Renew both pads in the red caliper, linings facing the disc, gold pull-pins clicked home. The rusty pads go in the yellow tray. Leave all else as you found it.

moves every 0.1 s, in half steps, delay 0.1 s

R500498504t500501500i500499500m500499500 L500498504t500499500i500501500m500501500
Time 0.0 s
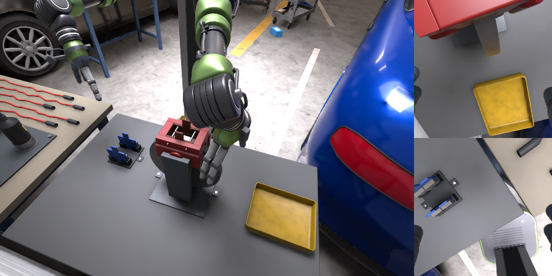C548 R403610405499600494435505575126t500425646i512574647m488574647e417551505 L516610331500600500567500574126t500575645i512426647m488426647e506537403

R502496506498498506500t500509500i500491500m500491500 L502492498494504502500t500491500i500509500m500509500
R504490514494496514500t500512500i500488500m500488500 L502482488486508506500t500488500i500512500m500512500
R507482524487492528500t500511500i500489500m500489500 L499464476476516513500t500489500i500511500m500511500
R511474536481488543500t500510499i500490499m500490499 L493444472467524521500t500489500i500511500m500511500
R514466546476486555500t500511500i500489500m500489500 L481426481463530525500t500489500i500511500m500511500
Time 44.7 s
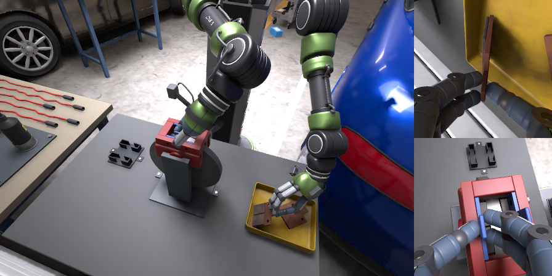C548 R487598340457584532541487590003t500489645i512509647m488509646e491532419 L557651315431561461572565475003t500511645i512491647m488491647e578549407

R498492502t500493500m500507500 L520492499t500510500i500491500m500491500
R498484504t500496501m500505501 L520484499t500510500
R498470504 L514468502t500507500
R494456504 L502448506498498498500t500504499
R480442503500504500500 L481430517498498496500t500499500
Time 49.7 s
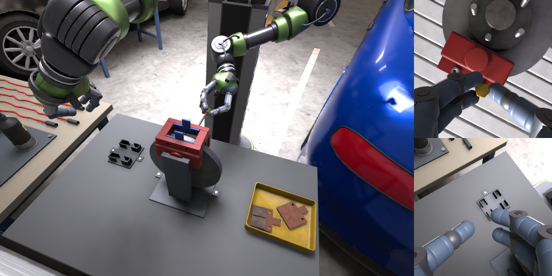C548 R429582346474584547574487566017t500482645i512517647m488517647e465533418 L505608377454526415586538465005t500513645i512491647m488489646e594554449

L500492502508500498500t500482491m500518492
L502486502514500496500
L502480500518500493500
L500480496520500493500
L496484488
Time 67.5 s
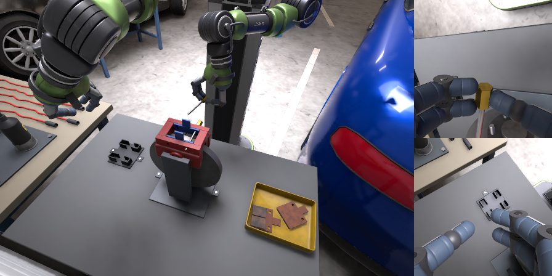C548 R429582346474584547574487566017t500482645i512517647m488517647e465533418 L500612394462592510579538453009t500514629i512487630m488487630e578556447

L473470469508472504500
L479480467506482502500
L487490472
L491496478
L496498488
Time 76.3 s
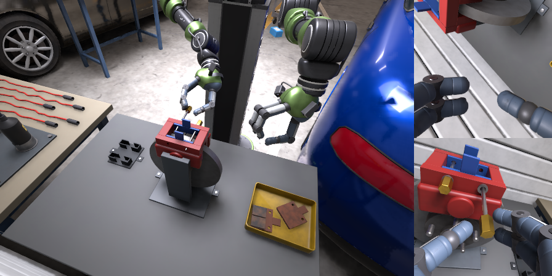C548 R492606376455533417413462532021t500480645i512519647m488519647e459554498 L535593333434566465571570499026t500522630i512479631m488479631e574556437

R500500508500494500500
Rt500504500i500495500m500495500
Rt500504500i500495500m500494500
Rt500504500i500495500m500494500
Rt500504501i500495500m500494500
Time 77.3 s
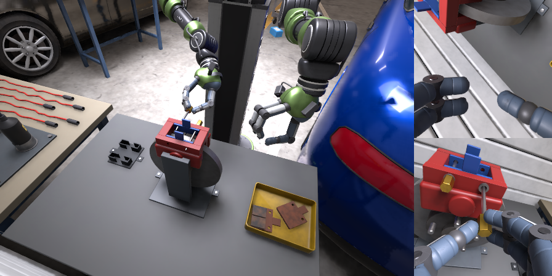C548 R492606377457533416412462530005t500488644i512509646m488510646e458554499 L535593333434566465571570499026t500522630i512479631m488479631e574556437

R500498502i500486493
R500494500506502500500t500518491
R502492498510504498500
R502490494510504496500
R500492488508502498500
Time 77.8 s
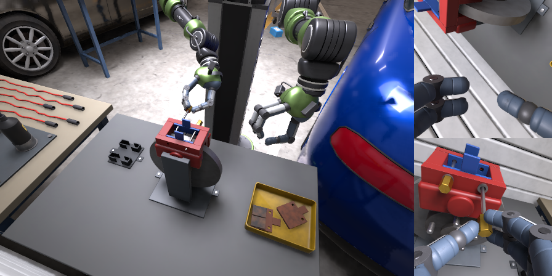C548 R492605376456536418413461530004t500488644i512510646m488510647e458554499 L535593333434566465571570499026t500522630i512479631m488479631e573556437

R493494476506502498500
R489496464t500519491i500484493m500483492
R487498456t500521489i500482492m500481491
R487500456t500524486i500480490m500479489
R487500456t500525486i500479490m500478489
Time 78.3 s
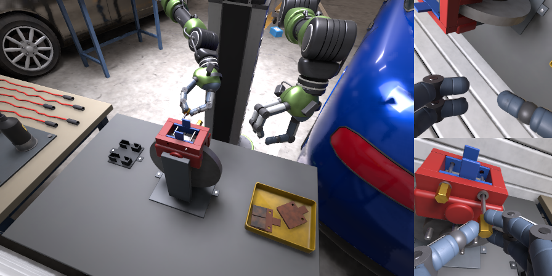C548 R490605372456539420413462530004t500489644i512510646m488510646e461555496 L535592333434566465571570499026t500522630i512479631m488479631e573556437

R489500460i500479489
R489500466
R491498470
R493498474
R493500476
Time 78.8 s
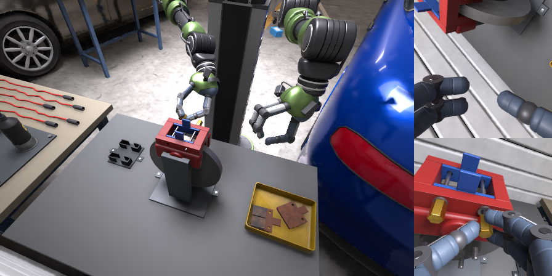C548 R488605365455539420413462530004t500489644i512510646m488510646e464555492 L535593333434566465571570499026t500522630i512479631m488479631e573556437

R493500480
R495500482
R496500486
hold
hold
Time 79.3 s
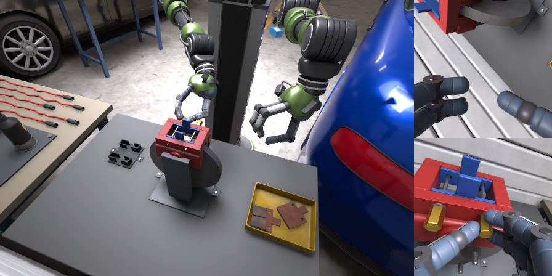C548 R488605363455539420413462530004t500489644i512510646m488510646e466556491 L535592333434566465571570499026t500522630i512479631m488479631e573556437

hold
R498500490t500518491i500484493m500483492 L502500502502502496500
R500500494t500506498i500494498m500494498 L506500510502504490500
R500498498t500499500i500501500m500501500 L513498520501508480500
R500498502t500498500i500502500m500502500 L517496527503510474500
R500498502t500497500i500503500m500503500 L521494535503514468500
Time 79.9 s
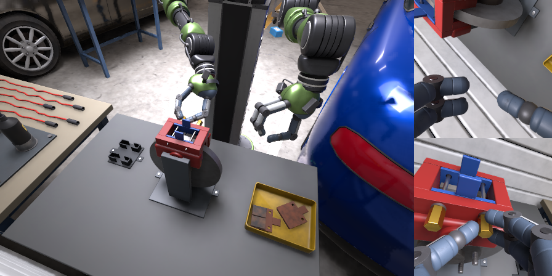C548 R488605363456539420413462530007t500487644i512511646m488511647e465556491 L536592335438571467576565497026t500522630i512479631m488479631e574556437

R502498504t500496500i500504500m500504500 L525492539505514466500
Rt500489501i500511501m500512500 L527492543503514464500
Rt500492501m500510500 L525492543503514464500
R502492508m500507500 L525492543503516464500
R502482510m500502500 L525492543505516464500
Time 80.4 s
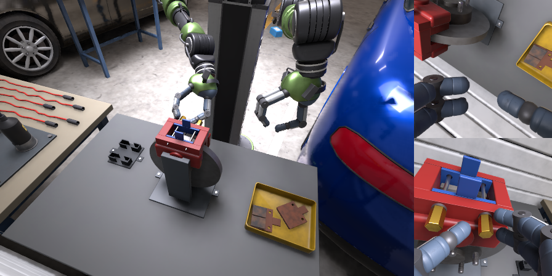C548 R488605363456539419412462529027t500478645i512521647m488522647e465556491 L542591343454585474589545490026t500522630i512479631m488479631e574556440

R505468520t500499501 L525494543505514464500
R507456532 L525494541505514462500
R510450552 L525494541505514462500
R510448570 L525494541503516464500
R513452586 L525494541503514466500
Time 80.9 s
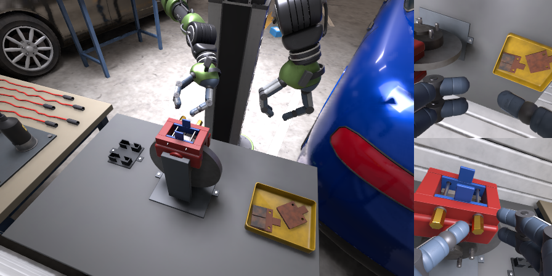C548 R489597369456540419412462529029t500476646i512523647m488523647e463555495 L548591351476595481596521482026t500522630i512479631m488479631e574556443

R513460590 L523496541503514468500
R511468580 L519494533503512472500
R508478562 L515496526503508478500
R505486538 L509498516502506486500
hold
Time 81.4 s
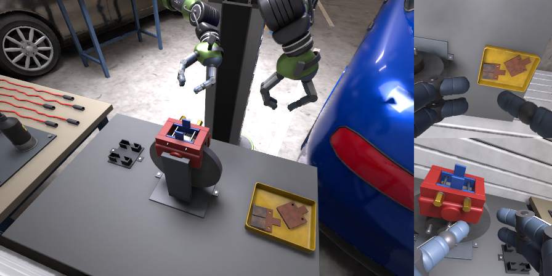C548 R491590385456539419412462529029t500476646i512523647m488523647e453551505 L552590358494599484596502473026t500522630i512479631m488479631e576556446

hold
hold
hold
hold
hold
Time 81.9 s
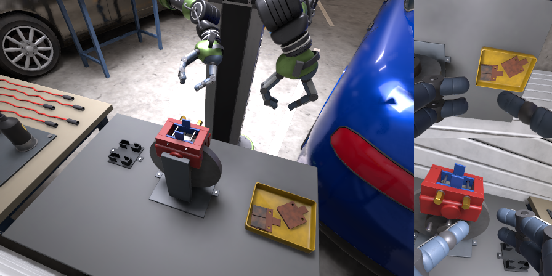C548 R492590386456539419412462529029t500476646i512523647m488523647e451551506 L553590359496599484596500472026t500522630i512479631m488479631e576556447

hold
hold
hold
hold
hold
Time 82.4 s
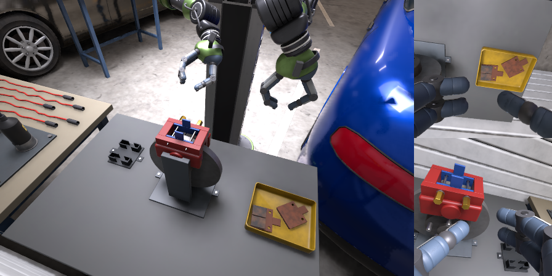C548 R492590386456539419412462529029t500476646i512523647m488523647e451551506 L552590359496599484596500472026t500522630i512479631m488479631e576556447

done
